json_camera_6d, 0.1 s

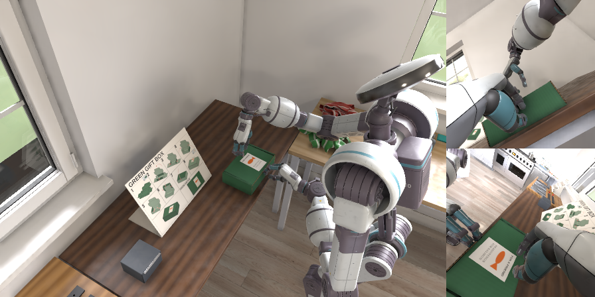R 101 7 1777, 5 67 74, -50 66 -56, 26, tips 22 35 154, 30 81 155, 6 82 155. L 234 127 1774, -70 11 71, 49 80 35, 12, tips 22 -42 153, 30 -74 155, 6 -74 155. Base. Camera 1361, 1 -72 -69
{"right": {"position": [0.101, 0.007, 1.777], "rotation": [0.864, 0.347, -0.364, -0.501, 0.660, -0.560], "gripper": 0.026, "thumb": [0.022, 0.035, 0.154], "index": [0.030, 0.081, 0.155], "middle": [0.006, 0.082, 0.155]}, "left": {"position": [0.234, 0.127, 1.774], "rotation": [0.527, -0.591, 0.611, 0.487, 0.799, 0.353], "gripper": 0.012, "thumb": [0.022, -0.042, 0.153], "index": [0.030, -0.074, 0.155], "middle": [0.006, -0.074, 0.155]}, "base": [0.000, 0.000, 0.000]}

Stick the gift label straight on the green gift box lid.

{"right": {"position": [0.101, 0.006, 1.777], "rotation": [0.864, 0.349, -0.364, -0.502, 0.657, -0.563], "gripper": 0.026, "thumb": [0.022, 0.034, 0.154], "index": [0.030, 0.082, 0.155], "middle": [0.006, 0.082, 0.155]}, "left": {"position": [0.218, 0.120, 1.781], "rotation": [0.529, -0.590, 0.610, 0.486, 0.800, 0.351], "gripper": 0.012, "thumb": [0.022, -0.042, 0.153], "index": [0.030, -0.074, 0.155], "middle": [0.006, -0.074, 0.155]}, "base": [0.000, 0.000, 0.000]}
